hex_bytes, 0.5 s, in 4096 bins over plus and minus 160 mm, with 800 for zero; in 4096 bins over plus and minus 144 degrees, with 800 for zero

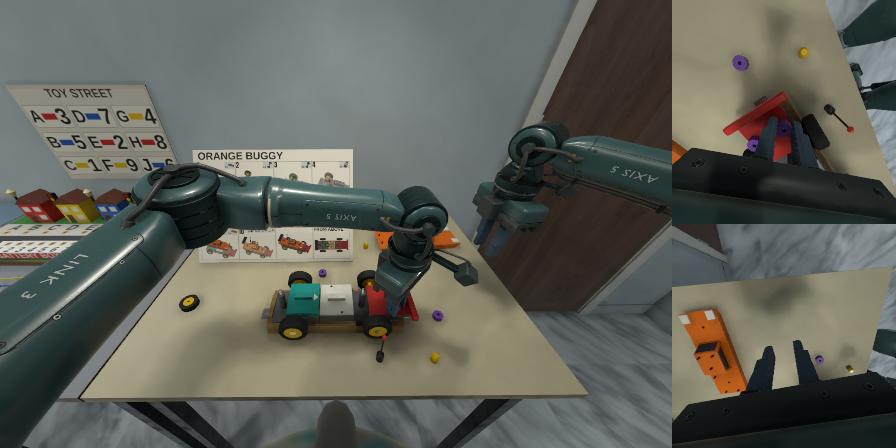R 317 307 363, 0 100 1, 15 1 -99, 27. L 116 376 266, 0 100 0, -71 0 -71, 20. Base. Head 0 35. Camera 442, 0 57 82, 100 0 0

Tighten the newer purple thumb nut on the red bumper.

800800800800800800C208067FE8027FE802B4DE74800800800800800
